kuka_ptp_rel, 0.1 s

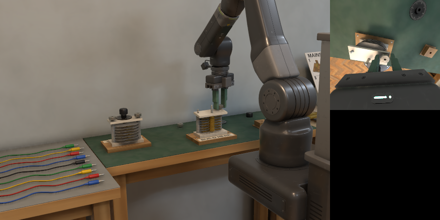R joints -4 32 100 0 48 -12, 486 -37 121, 0 0 -100, 28 -96 0, 31. Torso joints 513. Base. Camera -826 749 494, 89 -38 -25, -40 -92 -3

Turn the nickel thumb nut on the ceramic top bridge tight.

PTP_REL {A1 0.01, A2 0.03, A3 0.02, A4 0.04, A5 -0.06, A6 -11.80}
